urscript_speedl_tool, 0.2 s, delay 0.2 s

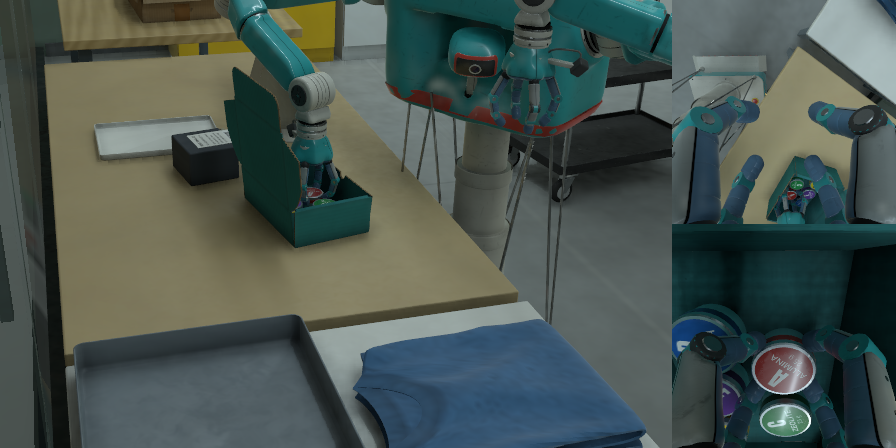R -31 802 1725, 0 100 -1, 95 -1 -30, 45, tips 0 -28 123, 28 0 123, 0 30 123, -30 0 123. L 320 538 1467, -1 100 -2, 9 -1 -100, 56, tips 0 35 123, 35 0 123, 0 -35 123, -35 0 123. Base. Camera 1629, 1 45 89, 100 -2 0

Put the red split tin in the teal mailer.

speedl(in_tool([0.000, 0.000, 0.000, 0.00, 0.00, 0.00]), a=5) # right
rq_move(145) # right
set_thumb([0.000, -0.018, 0.001]) # right
set_index([0.018, 0.000, 0.001]) # right
set_middle([0.000, 0.018, 0.001]) # right
set_ring([-0.017, 0.000, 0.001]) # right
speedl(in_tool([0.000, 0.000, 0.000, 0.00, 0.00, 0.00]), a=5) # left
rq_move(142) # left
set_thumb([0.000, 0.000, 0.000]) # left
set_index([0.000, 0.000, 0.000]) # left
set_middle([0.000, 0.000, 0.000]) # left
set_ring([0.000, 0.000, 0.000]) # left
set_base([0.000, 0.000, 0.00])
